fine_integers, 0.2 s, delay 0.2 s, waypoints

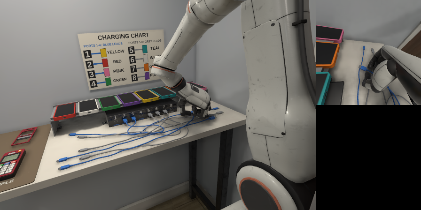R 554 -151 -3, 31 -9 -95, -43 -90 -5, 6, tips 25 46 155, 25 85 156, 9 61 104, -14 58 93, -30 55 84. Base. Camera -71 268 343, 87 -34 -36, -39 -92 -7
55352,-15060,-266,30008,-6983,5041,585,2471,4583,15470,2538,8469,15567,925,6127,10440,-1413,5797,9281,-3003,5509,8441,0,0,0

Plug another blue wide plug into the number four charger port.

55200,-15436,-679,30016,-7019,5024,0,2429,5233,15466,2609,7843,15640,917,6145,10466,-1417,5699,9350,-2968,5546,8418,-32,-3,-2
